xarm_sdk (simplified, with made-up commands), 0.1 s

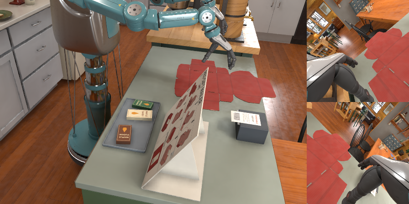R 687 -282 217, -12 0 -99, 99 3 -12, 96, tips 15 -12 123, 21 106 124, 4 106 125. L 674 146 215, -12 -1 -99, -99 -3 12, 96, tips 15 12 123, 21 -106 124, 4 -106 125. Base. Camera 582 -1424 739, -12 82 -56, 98 17 4
right.set_servo_cartesian([687.2, -281.8, 216.6, -173.2, 0.0, 92.0])
right.set_gripper_position(850)
right.move_thumb(15.0, -12.0, 123.1)
right.move_index(21.2, 105.6, 124.3)
right.move_middle(4.0, 106.3, 125.3)
left.set_servo_cartesian([673.7, 145.8, 214.9, 172.9, -0.3, -88.3])
left.set_gripper_position(850)
left.move_thumb(15.1, 12.0, 123.1)
left.move_index(21.2, -105.7, 124.2)
left.move_middle(4.1, -106.2, 125.3)
base.move(0.0, 0.0, 0.0)

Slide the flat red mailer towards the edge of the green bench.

right.set_servo_cartesian([687.1, -281.9, 214.9, -173.1, 0.0, 92.0])
left.set_servo_cartesian([673.7, 145.7, 213.8, 172.9, -0.3, -88.3])
base.move(-0.1, -0.1, 0.0)
